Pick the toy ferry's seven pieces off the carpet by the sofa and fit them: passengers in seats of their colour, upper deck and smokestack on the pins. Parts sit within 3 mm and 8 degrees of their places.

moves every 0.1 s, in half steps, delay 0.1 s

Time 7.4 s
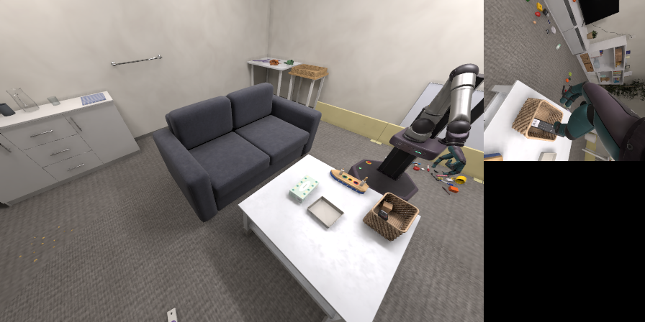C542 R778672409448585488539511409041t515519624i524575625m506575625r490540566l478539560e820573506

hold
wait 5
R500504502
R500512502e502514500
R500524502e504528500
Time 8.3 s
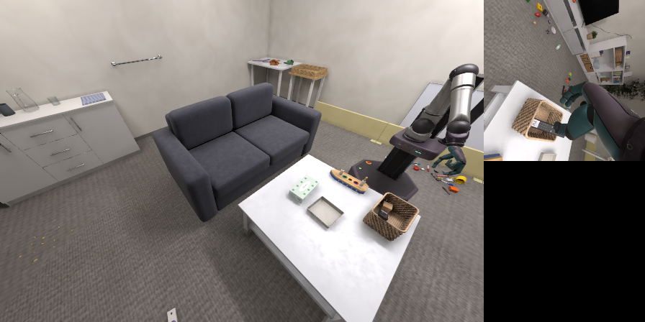C542 R778672409448585488539511409041t515519624i524575625m506575625r490540566l478539560e820574506

R500538502e506542502
R500548502e502550500
R500560502e496554498
R502566502e490556496
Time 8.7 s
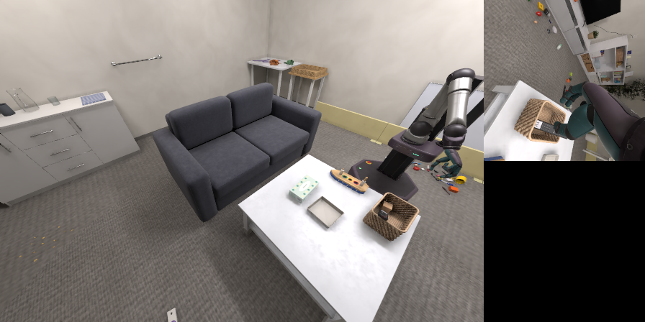C542 R778679409448585488539511409041t515519624i524575625m506575625r490540566l478539560e820579506

R502562502e492556498
R500556502e496554500
R500552502e500554500
R500550502e502554500
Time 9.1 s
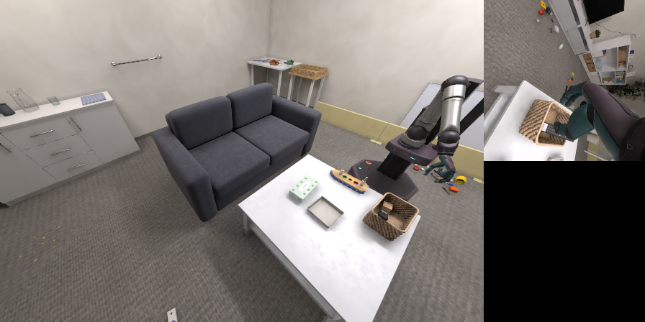C542 R778689409448585488539511409041t515519624i524575625m506575625r490540566l478539560e819588505

R500552502e500554500
R500550502e502554500
R500554502e500554500
R500552502e502554500
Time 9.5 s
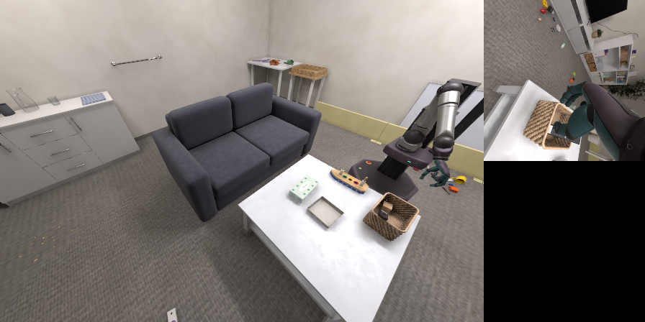C542 R778699409448585488539511409041t515519624i524575625m506575625r490540566l478539560e819599505

R500554502e500554500
R500552502e500554500
R500554502e498554500
R500550502e500554500
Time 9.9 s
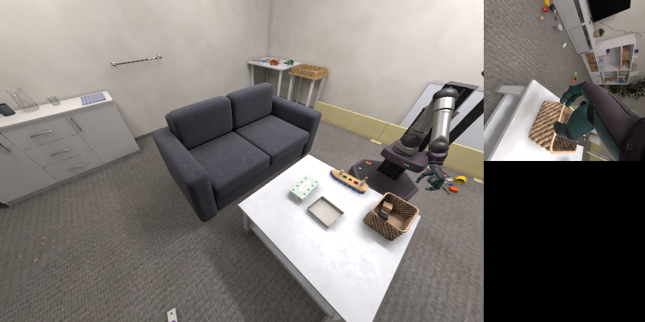C542 R778707409448585488539511409041t515519624i524575625m506575625r490540566l478539560e819606505

R500552502e500554500
R500550502e502554500
R500552500e502554500
R500552500e502554500
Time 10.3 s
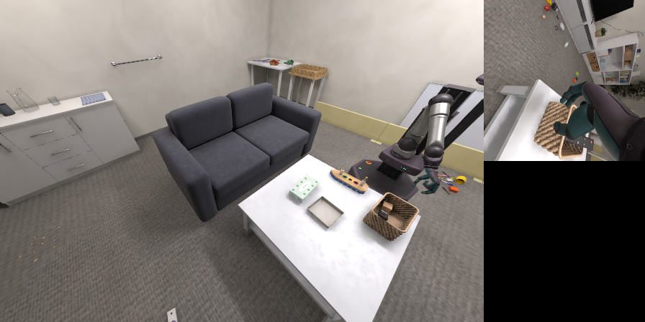C542 R778716409448585488539511409041t515519624i524575625m506575625r490540566l478539560e819615505

R500554500e498556500
R502554502e500556500
R500554502e500556500
R500550502e504554502
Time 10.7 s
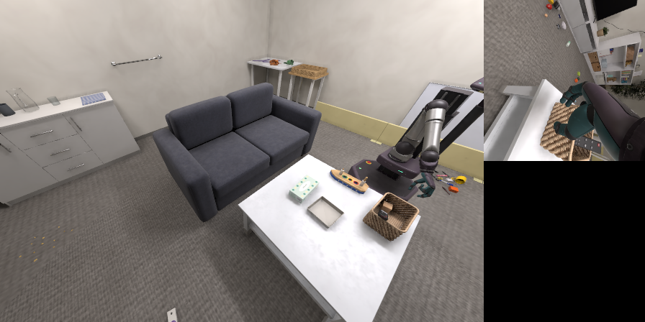C542 R778726409448585488539511409041t515519624i524575625m506575625r490540566l478539560e819626505

R500544502e508554504
R500534502e510546504
R500522502e508532504
hold
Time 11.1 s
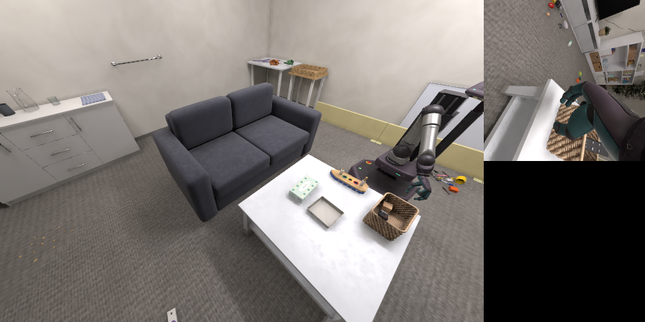C542 R778732409448585488539511409041t515519624i524575625m506575625r490540566l478539560e820633506

hold
hold
R486468510496494500500
R470434519494486498500
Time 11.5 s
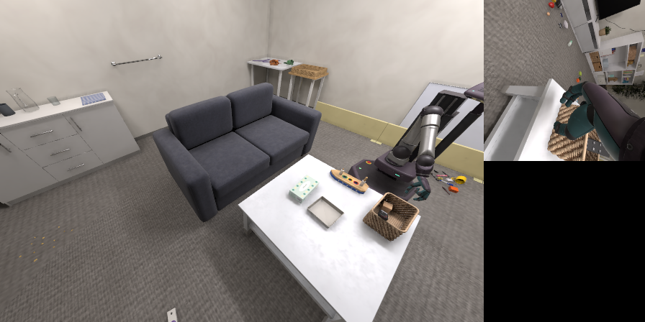C542 R778733409448585488539511409041t515519624i524575625m506575625r490540566l478539560e821635506

R453402529488480500500
R449398531488478500500
R463426523490484500500
R480460514
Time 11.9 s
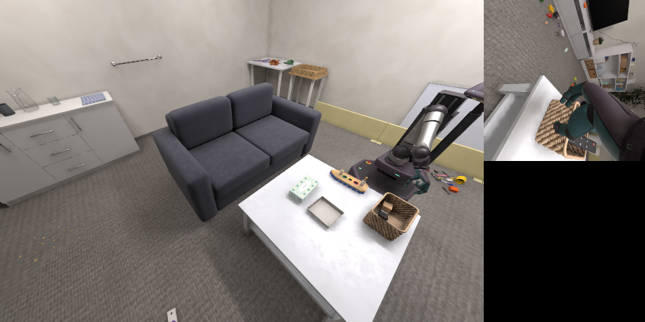C542 R771718413450584479548506413041t515519624i524575625m506575625r490540566l478539560e830635509

hold
hold
hold
hold
B497494506
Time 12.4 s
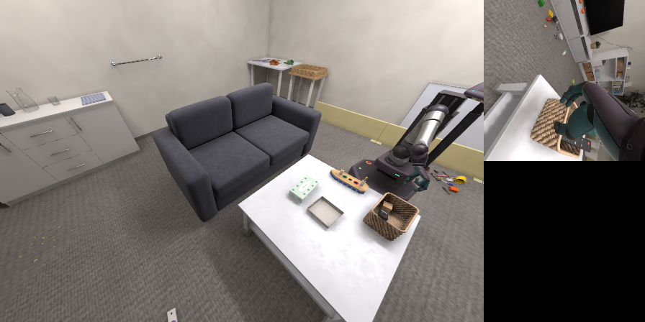C542 R769715414451584476550505414041t515519624i524575625m506575625r490540566l478539560e832635509

B493483517
B487470530
B483459541
R500498502 B480449550
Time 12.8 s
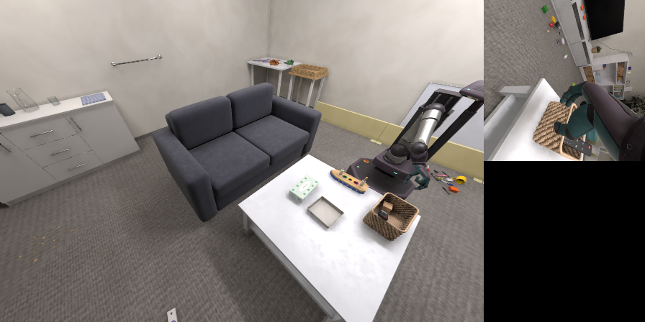C542 R774715419453584474555505417041t515519624i524575625m506575625r490540566l478539560e831635515

B478442557
B477438561
B476438562
B477440560
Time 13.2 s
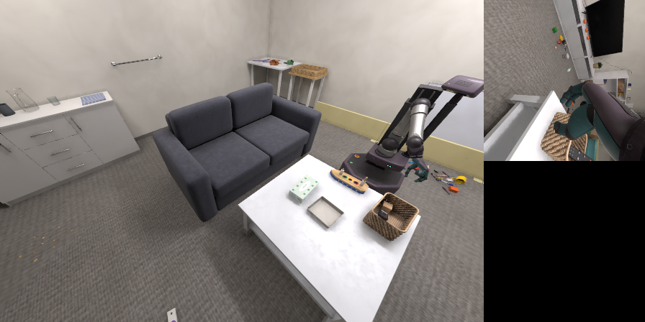C542 R786715434457584466568505427041t515519624i524575625m506575625r490540566l478539560e826635538

B478444555
B481451549
B485461539
B489473528
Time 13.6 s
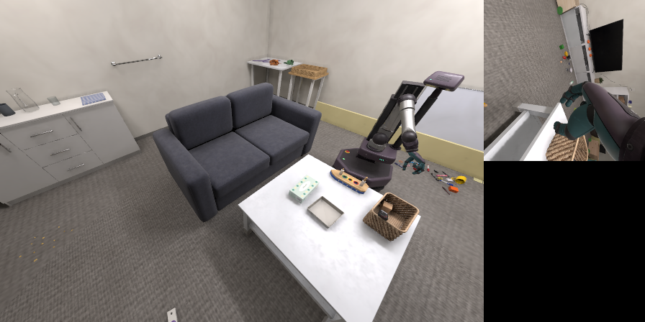C542 R794715450463584460578505438041t515519624i524575625m506575625r490540566l478539560e818635560

B494485515
hold
hold
hold
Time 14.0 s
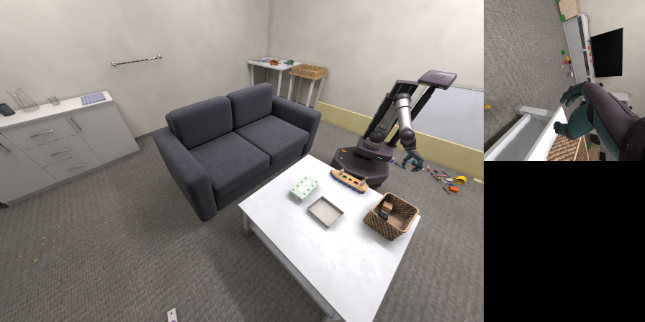C542 R795715454465584459581505441041t515519624i524575625m506575625r490540566l478539560e814635567

hold
hold
R496534502500498500500
R494572502498496500500
R490610504498496498500
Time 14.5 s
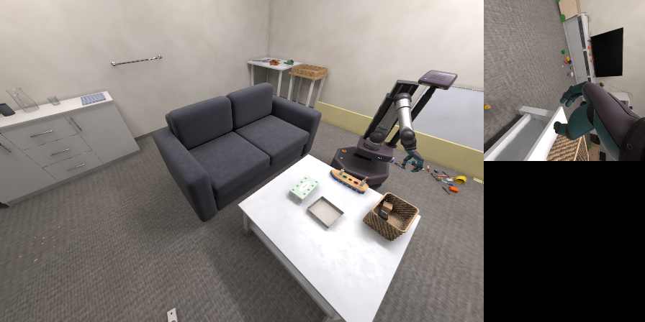C542 R795716454465584459581505441041t515519624i524575625m506575625r490540566l478539560e814635566

R488626504496494498500
R486632504
R486632504496494500500e363530435
R488614502e357540443
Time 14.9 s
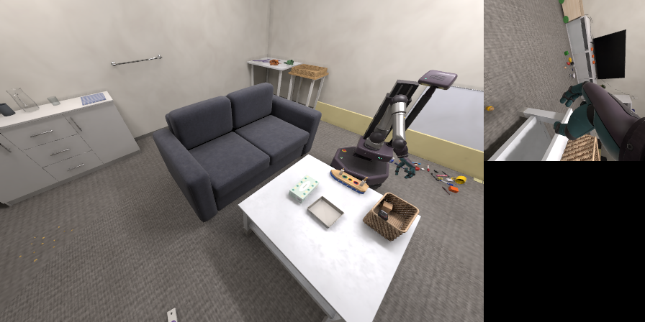C542 R794735454467584456583503444041t515519624i524575625m506575625r490540566l478539560e800635558

R490596502498496500500e357550457
R492576500498496500500e365558469
R492576500498496500500e395554462
R490588500498496500500
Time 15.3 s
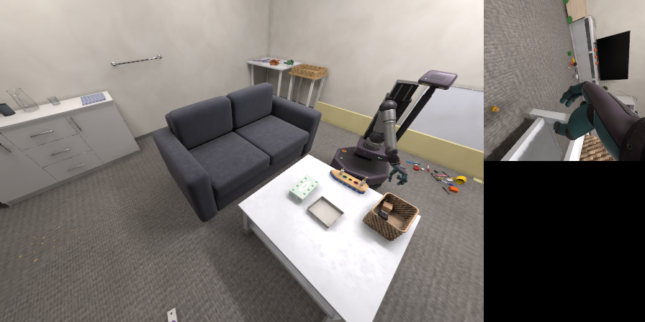C542 R792755454468583455584503446041t515519624i524575625m506575625r490540566l478539560e772645548

R488604498498496500500
R484618494496496500500
R482626492496496502500
R484632494496496502500
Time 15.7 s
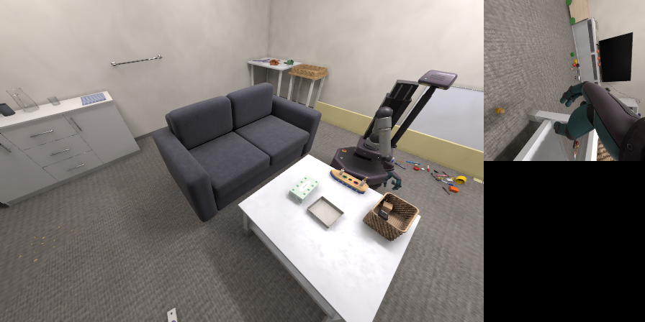C542 R791769454470583454585501448041t515519624i524575625m506575625r490540566l478539560e769650536

R486636494
R488636496498496500500
R488636494498496500500
R488636494
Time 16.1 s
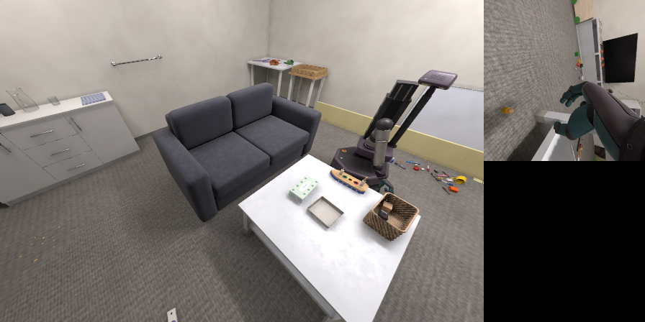C542 R788792452471583452586501449041t515519624i524575625m506575625r490540566l478539560e764665517

R490636492498496500500
R490636490e465632441
R488634486498498500500
R484630480
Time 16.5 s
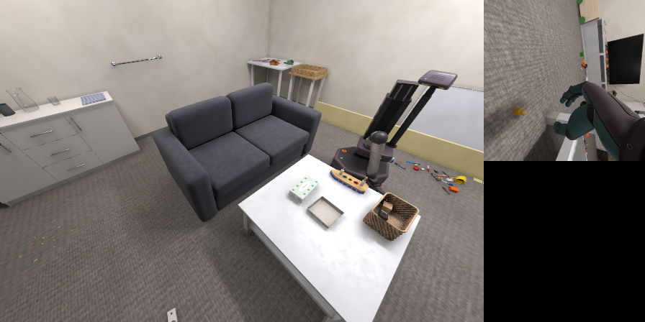C542 R786815450472582451587500451041t515519624i524575625m506575625r490540566l478539560e758686505

R483624472
R483608472
R485586476
R490554484
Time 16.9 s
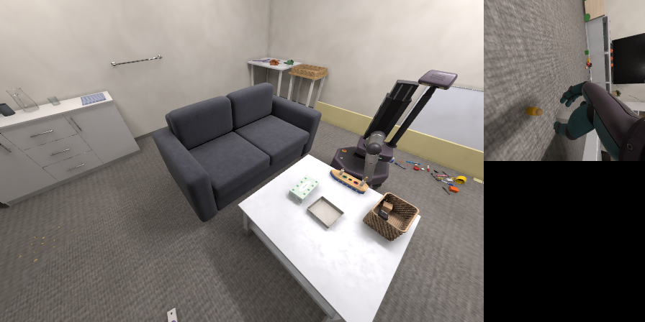C542 R783838446472582450587500452041t515519624i524575625m506575625r490540566l478539560e755710498

hold
hold
hold
hold
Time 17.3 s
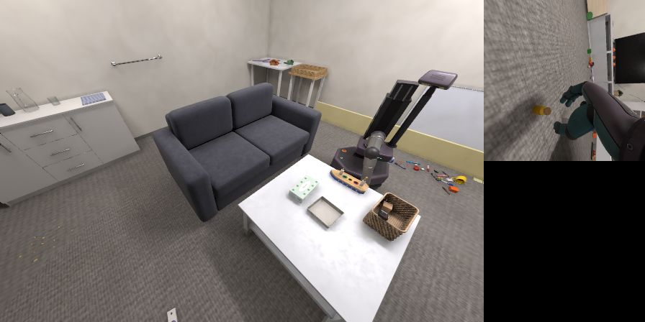C542 R783843444472582450587500452041t515519624i524575625m506575625r490540566l478539560e755713497

hold
hold
R500496498
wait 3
R504520492498498500500t500504500i500496500m500496500
R504542486i500499500m500499500l501500499
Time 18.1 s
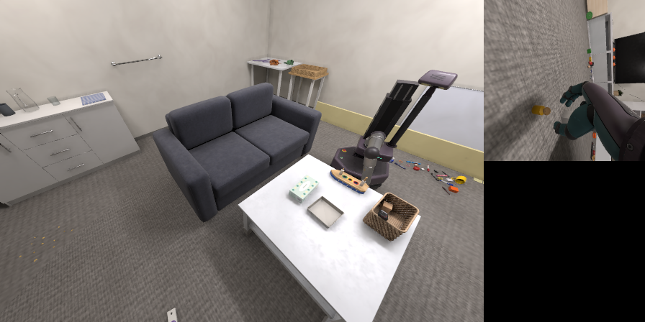C542 R783843444472582450587500452040t515519624i524574625m506575625r490540566l478539560e755713497

R502562478i500497500m500496500l501500500
R499564476t500504500m500498500l501500499
R494556478t500501500l501500500
R494542482t500504500i500498500m500499500l500500499e502550500
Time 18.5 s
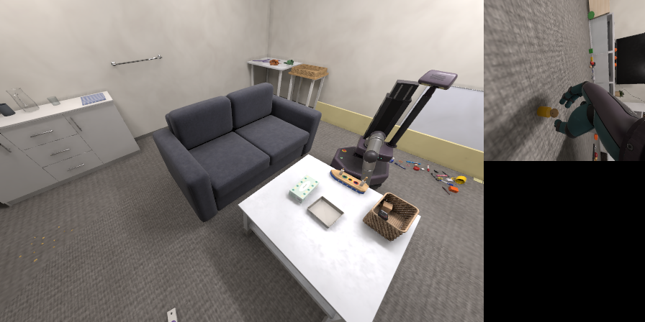C542 R783852440473582449588500452032t515524624i524571625m506571625r490540566l479539559e756722496

R494524488t500499500i500499500l500500501
hold
R498502498i500501500
Rt500504500i500496500m500496500
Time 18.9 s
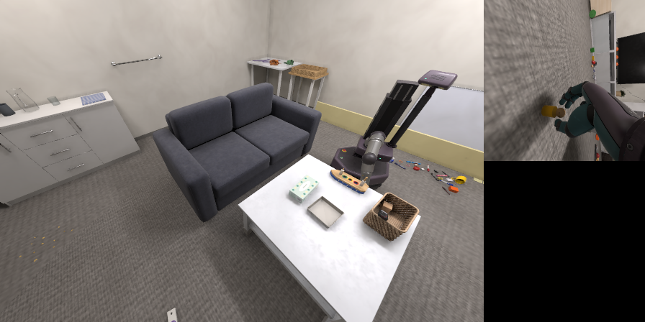C542 R782856438473582449588500452031t515524624i524570625m506570625r490540566l479539560e756728496

hold
Ri500496500m500496500
Rt500504500i500496500m500496500l500500499
Rt500504500i500496500m500496500
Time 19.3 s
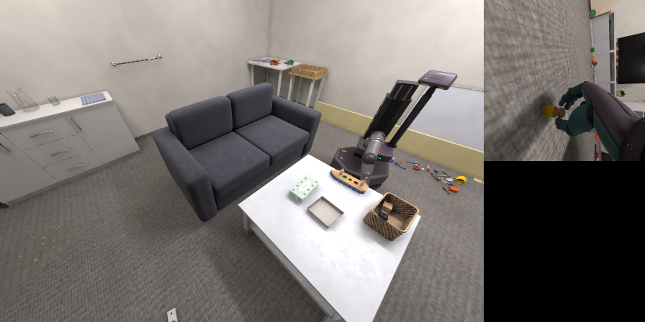C542 R782857438473582449588500452022t515528624i524566625m506566625r490540566l479539560e756728496

Ri500496500m500496500
Rt500504500i500495500m500496500
Rt500499500i500501500m500496500
Ri500501500m500495500
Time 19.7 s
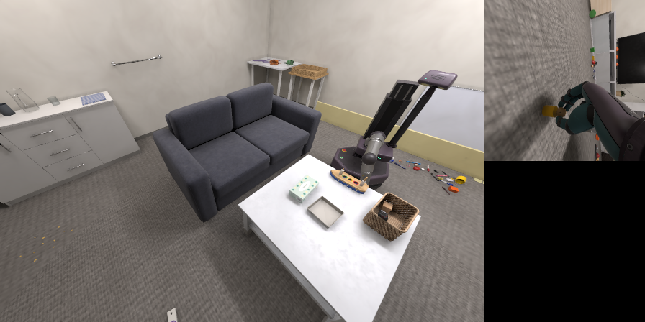C542 R782857438473582449588500452016t515530625i524562626m506561625r490540566l478539559e756728496

Rt500503499i500498499m500500499
Rt500510498i499494499m500499499r500500499l500500499
Rt500511498r500500497l501500497
Rt500508498m500498499
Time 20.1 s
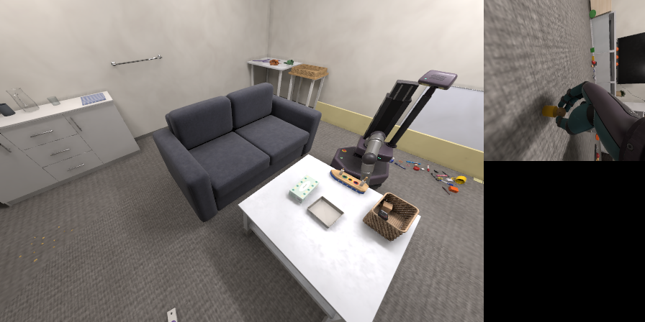C542 R782857438473582449588500452015t515531624i524562625m506561625r490540565l478539559e756728496

Rt501508498i499494499m500496499r500500497
Rt501509497i499493498m500495498r500500497l501501498
Rt501510497l501501498
Rm500496498r500500497l500500498
Rt502511497l500500498
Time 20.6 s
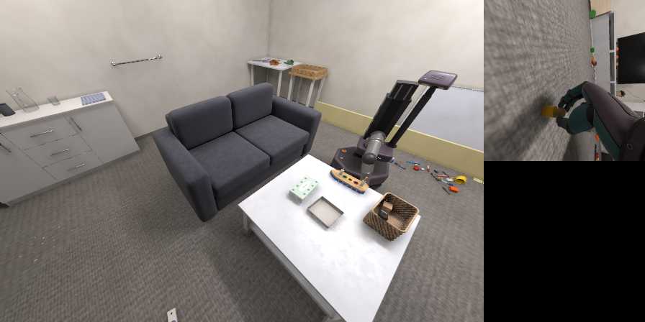C542 R782857438473582449588500452014t515532624i524561626m506560625r490540561l479540555e756728496

Rr500501497l500500498
R502486504502500500500t502512497l500501498
R506466512504500500500r500501498l500501498
R507442532508500498500i499493498r500501498
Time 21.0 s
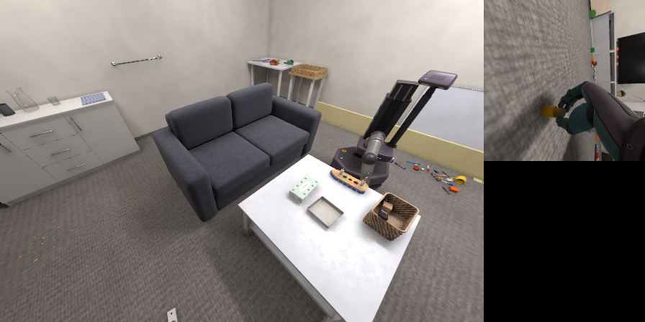C542 R782855439473582450588500452014t515532624i524562626m506560625r490541558l478541552e756726496

R511424556516500492500m500496498l500501499
R500408570518504488500t502512496r499501499
R482392568514510482500t502513496i499492497m500495498r499501499
R461380555508516480500t502514496
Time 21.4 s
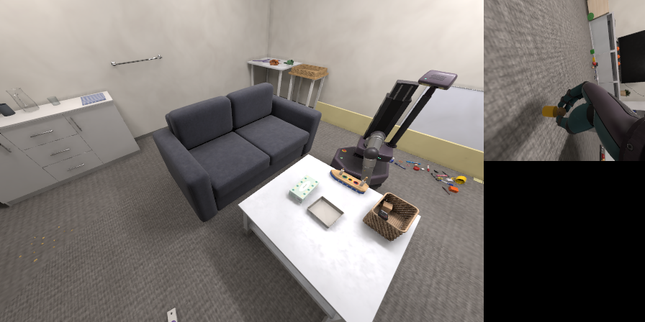C542 R783844448476587457587500451013t515532624i524562626m506560625r490542556l478541551e754715498

R449374543502520478500i498491497e446392591
R443372537500522478500r500501500
R441372533496522478500
R439372533496522478500
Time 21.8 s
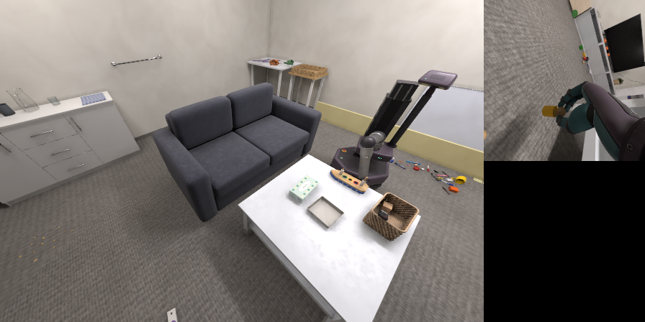C542 R775823455481590461581491442013t515532624i524562626m506560625r490543556l478542551e746696511

R439372533494522480500
R441372533494522482500
R441372533492520484500
R441374533492520486500
